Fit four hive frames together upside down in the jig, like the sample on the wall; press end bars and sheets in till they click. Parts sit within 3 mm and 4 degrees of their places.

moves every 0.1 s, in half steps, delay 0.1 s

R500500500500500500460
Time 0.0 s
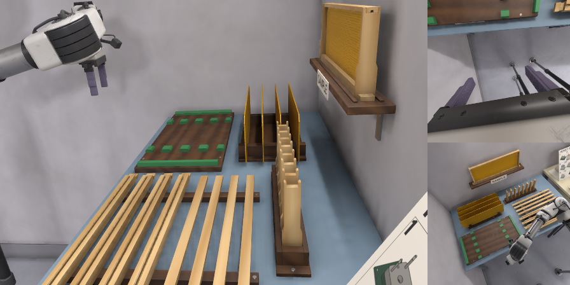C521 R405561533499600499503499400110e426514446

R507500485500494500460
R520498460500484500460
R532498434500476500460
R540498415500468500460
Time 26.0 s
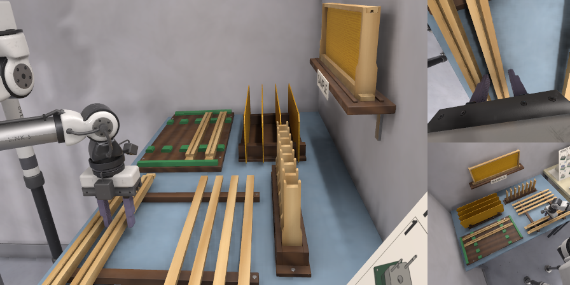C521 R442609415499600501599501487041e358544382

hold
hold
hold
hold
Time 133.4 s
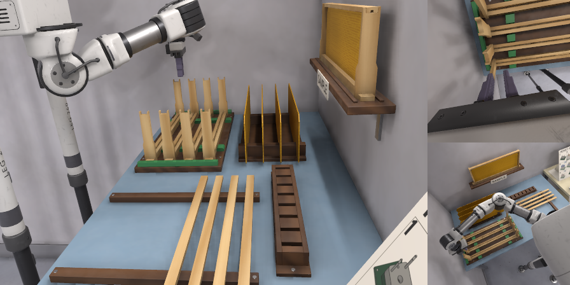C521 R465566601499600500500500400021e483510512

R548504451499462502500
R548504451500462500500e524502448
R546504450500462500500e523502447
R546504450500462500500e520504450
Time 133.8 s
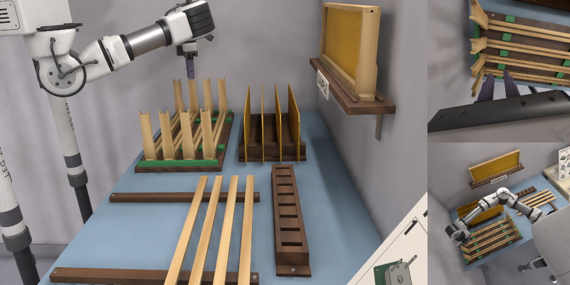C521 R475567590499600500529500404021e489512500

R549504449498462499500
R549504449498462499500
R548504451500462500500
R546504450500462500500
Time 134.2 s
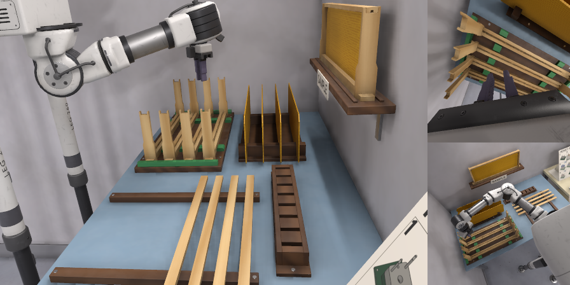C521 R486568579499600500555500417021e493513489

R548504451499462502500
R548502451499462502500e508504453
R548504451498462499500
R547504448498462499500
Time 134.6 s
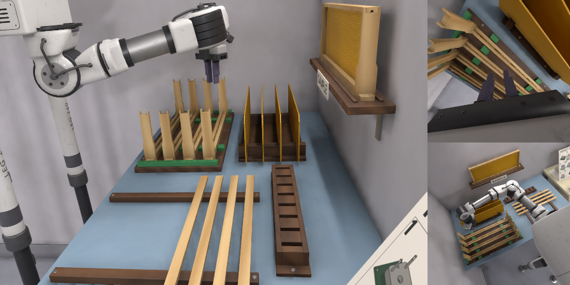C521 R496569568498600500577501436021e496516478

R548504451500462500500
R548504451500462500500
R549504449500462500500
R549502449500462500500e500504457
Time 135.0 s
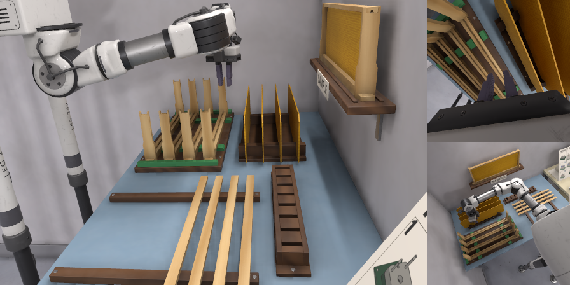C521 R507570557499600500592501461021e497518467

R550504448500466500500e499502459
R551506446498472499500e497504458
R544516453498484499500
R532522464
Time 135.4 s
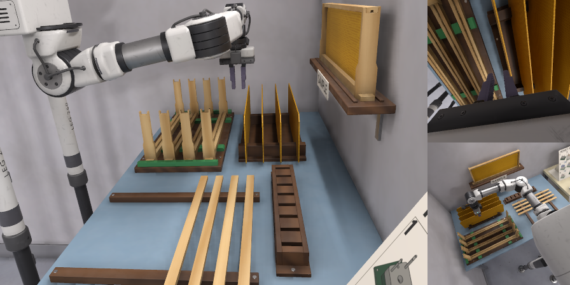C521 R518570546499600500599501485021e497519458

R519516482500500500500
hold
hold
hold
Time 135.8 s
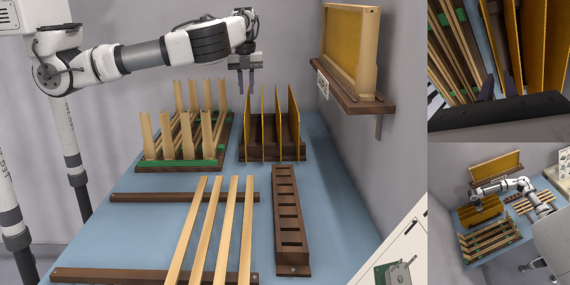C521 R522574541499600500599501488021e497522454

hold
R500524500
R501550498
R501576498e502532494
R501588498
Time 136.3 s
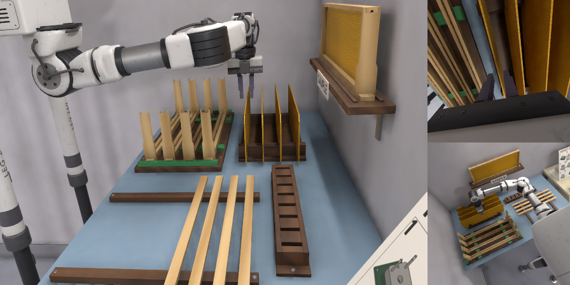C521 R522579541499600499599501488021e497525454

R500578497
R498558499
R500534500
R500518500
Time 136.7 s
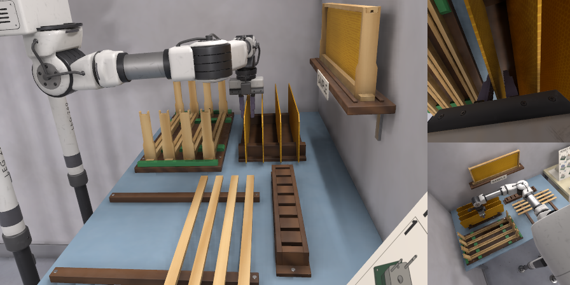C521 R522595541499600499599501487021e498533454

R500508500
hold
hold
R500500500500500500479
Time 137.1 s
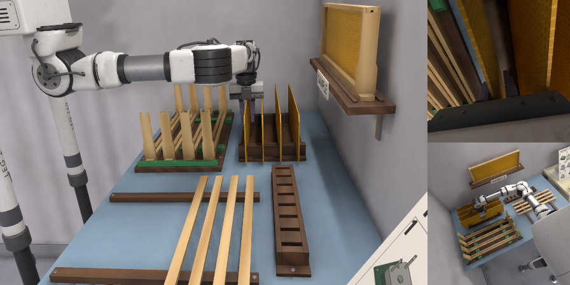C521 R523598541499600499599501487021e498534454

hold
hold
hold
hold
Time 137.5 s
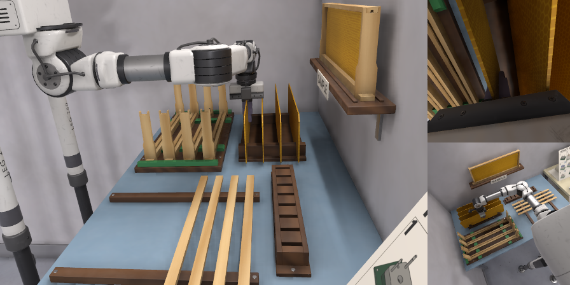C521 R522598541499600499599501487003e498534454

hold
R500496500
R500476500
R499450502e500470503
R499430502e499458502
R497420500e497454500
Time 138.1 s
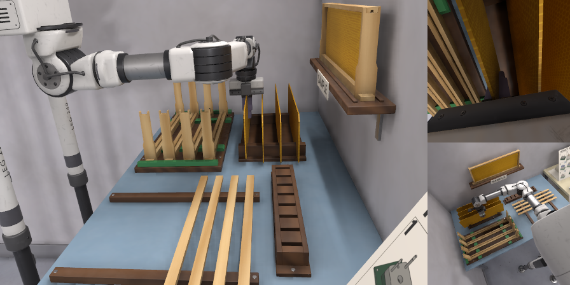C521 R522593541499600499599501487003e498531454

R488412503
R475406506
R461406508e493452502
R456408509e492450504
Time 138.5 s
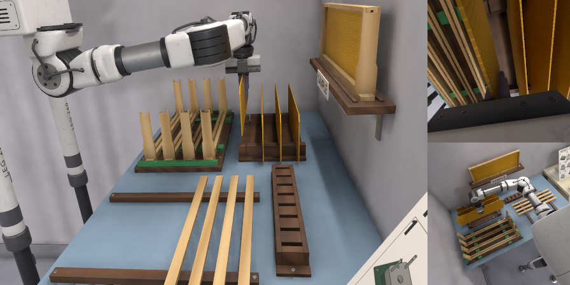C521 R520574541499600500599501488003e497522454

R453410509e491452506
R449414511e491456508
R438428513e492460511
R422446516e492466511
